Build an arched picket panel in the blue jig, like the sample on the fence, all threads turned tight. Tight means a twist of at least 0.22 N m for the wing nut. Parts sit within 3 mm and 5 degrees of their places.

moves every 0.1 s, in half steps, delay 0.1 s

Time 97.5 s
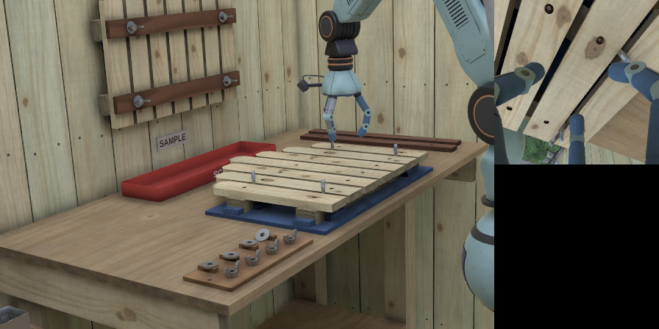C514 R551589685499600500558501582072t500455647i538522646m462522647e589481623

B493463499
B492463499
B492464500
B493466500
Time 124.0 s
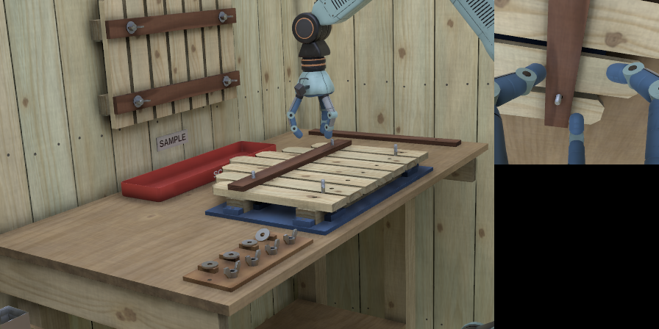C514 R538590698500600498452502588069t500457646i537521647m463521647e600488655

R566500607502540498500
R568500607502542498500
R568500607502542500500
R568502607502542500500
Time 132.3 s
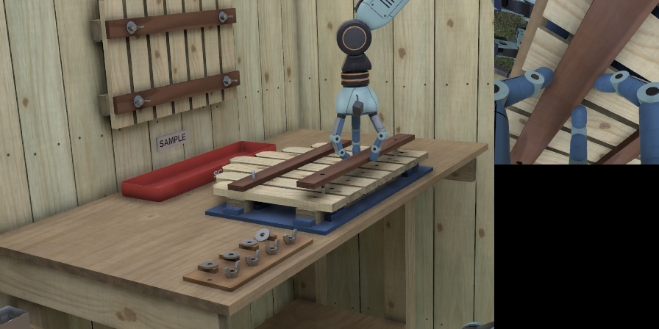C514 R552593639501600499418502558044t500465647i522517645m477517645e617475635

R500508500
R502510500
R502510500
R500510500
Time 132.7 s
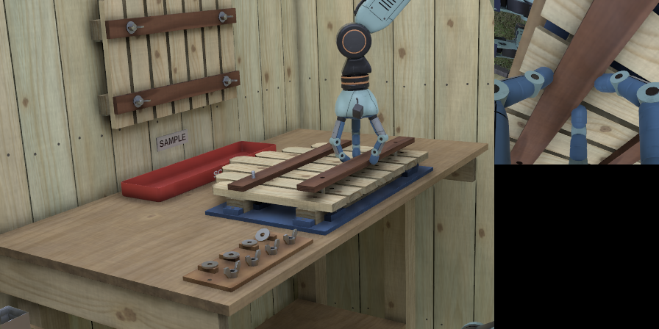C514 R552595639501600499418502558044t500465647i522517645m477517645e616476635

R500510500
R502510500
R500510500
R500510500
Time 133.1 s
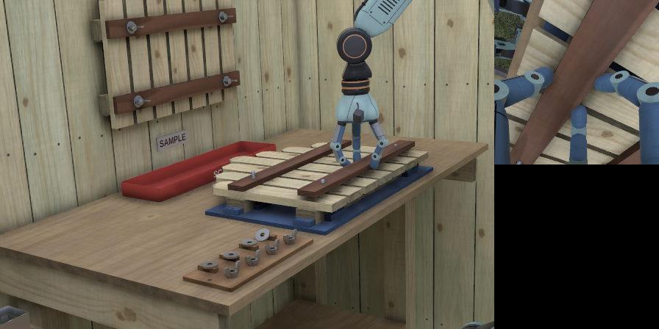C514 R552598639501600499418502558044t500465647i522517645m477517645e614476635

R500510500
R500506500
hold
hold
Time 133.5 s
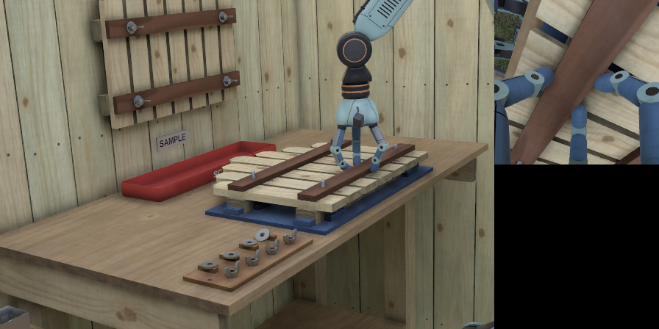C514 R552599639501600499418502558045t500465647i522517645m477517645e613477635

R500500500t500508498i497495499m503496499
Rt500503499i499498499m501498499
Rt500499500i501501500m499500500
Rt500497500i503501500m497501500
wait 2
R500498500
R500486500t500501500
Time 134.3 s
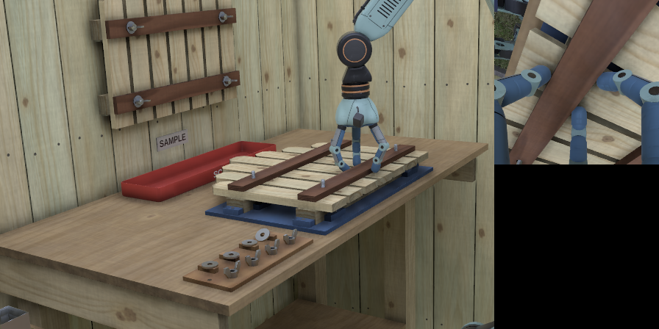C514 R552599639501600499418502558050t500462647i525518645m475518645e613477635

R500472500
R500456498i503501501m497501501
R500450498t500501500i505501501m496500501
R500468500i505500501m495500501
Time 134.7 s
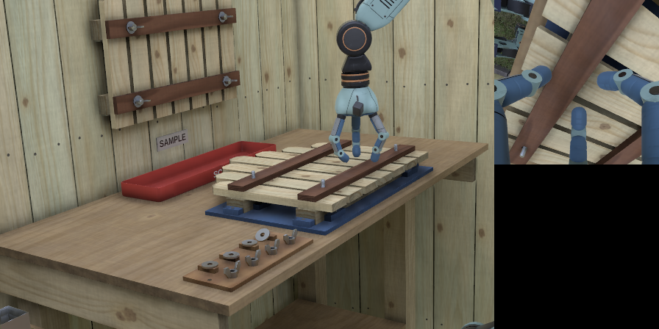C514 R552591639501600499418502558052t500463647i527518646m473518646e619474635

R500490502i504500501
hold
hold
Ri501500500m499500501
B500503500
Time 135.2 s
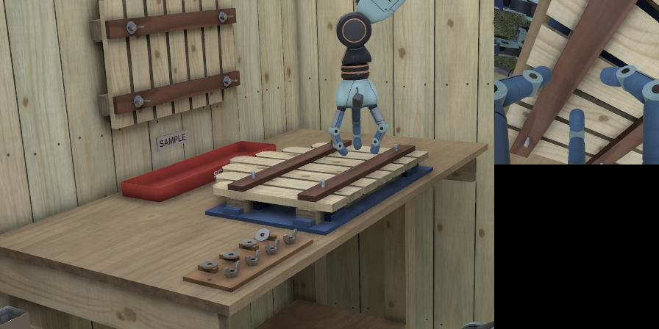C514 R552589639501600499418502558056t500463647i531518647m469518646e620474635

B500509500
B499516500
B499522500
B499527500
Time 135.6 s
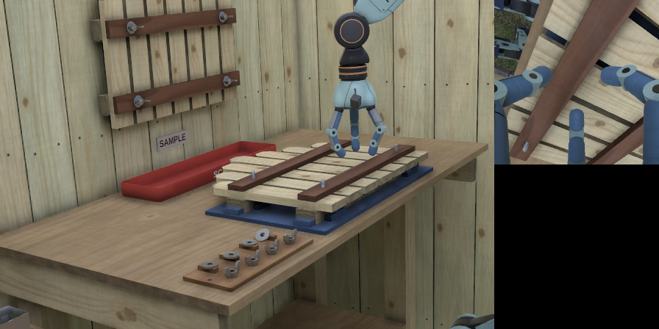C514 R550589634501600499418502558056t500463647i531518647m469518647e617474629

B498531500
B498532499
B498534499
B499533500
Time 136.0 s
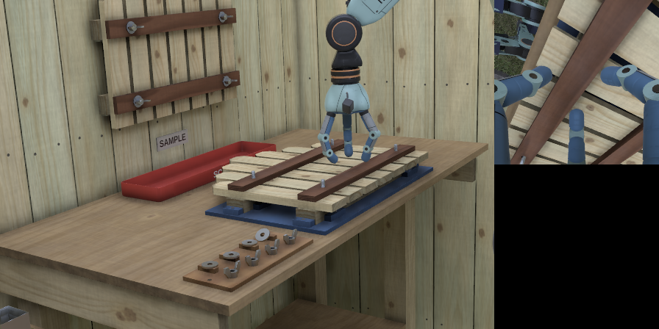C514 R544589621501600499418502558056t500463647i531518647m469518647e611474616

B499532500
B499529500
B498525500
B499520500
